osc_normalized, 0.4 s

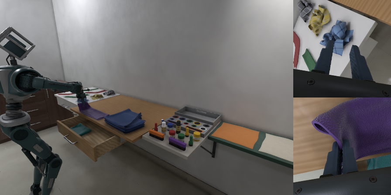R 504 -22 887, 12 -5 -99, 0 -100 5, 5. L 443 261 1003, 79 -19 -58, -61 -29 -74, 29. Base. Camera -189 -1526 1403, 71 64 -29, 66 -75 -1

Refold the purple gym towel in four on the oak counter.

[0.004, -0.164, 0.158, 0.056, -0.017, -0.001, 1.00, 0.000, 0.000, 0.000, 0.000, 0.000, 0.000, 0.48, 0.000, 0.000, 0.000]
